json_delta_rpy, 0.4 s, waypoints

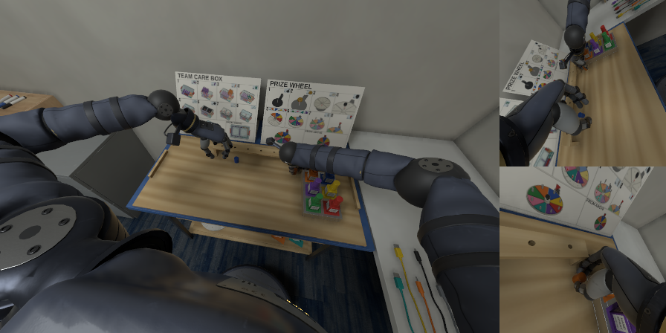R 597 15 33, -2 -3 -100, 92 -40 -1, 15, tips 15 31 124, 23 61 125, 6 61 125, -10 43 56, -22 42 51. L 428 280 192, 0 0 -100, -58 82 0, 25, tips 15 -27 124, 24 -67 126, 6 -67 125, -10 -40 66, -21 -39 60. Base. Head 23 53. Camera 119 29 626, 56 24 -79, 39 -92 0

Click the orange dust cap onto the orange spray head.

{"right": {"position": {"x": -1.8, "y": -8.1, "z": 43.0}, "rotation": {"roll": 0.0, "pitch": 0.0, "yaw": -0.2}, "grip": 0.00, "thumb": {"thumb_x": 0.2, "thumb_y": 10.9, "thumb_z": -3.1}, "index": {"index_x": -0.9, "index_y": -5.8, "index_z": -1.9}, "middle": {"middle_x": 0.0, "middle_y": -5.8, "middle_z": -2.2}, "ring": {"ring_x": -0.1, "ring_y": 0.3, "ring_z": -0.3}, "little": {"little_x": 0.4, "little_y": 0.0, "little_z": -0.1}}, "left": {"position": {"x": 0.0, "y": 0.1, "z": 0.0}, "thumb": {"thumb_x": 0.0, "thumb_y": -0.4, "thumb_z": 0.0}, "index": {"index_x": 0.0, "index_y": -0.1, "index_z": 0.0}, "middle": {"middle_x": 0.0, "middle_y": -0.1, "middle_z": 0.0}, "ring": {"ring_x": 0.0, "ring_y": 0.0, "ring_z": -0.1}, "little": {"little_x": -0.5, "little_y": 0.1, "little_z": -0.5}}, "base": {"forward": -0.1, "left": 0.0, "turn_left": 0.0}}
